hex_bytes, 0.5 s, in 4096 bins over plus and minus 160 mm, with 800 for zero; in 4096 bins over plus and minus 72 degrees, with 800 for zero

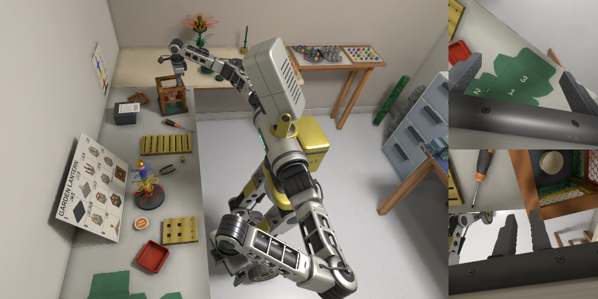R -200 900 1253, 0 100 0, -28 0 96, 19. L 46 785 258, -1 100 0, 52 0 -86, 110. Base. Camera 1925, 4 76 65, 100 -5 0

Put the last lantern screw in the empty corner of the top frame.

C394436098047FF68FD36800800800800800800000800800800
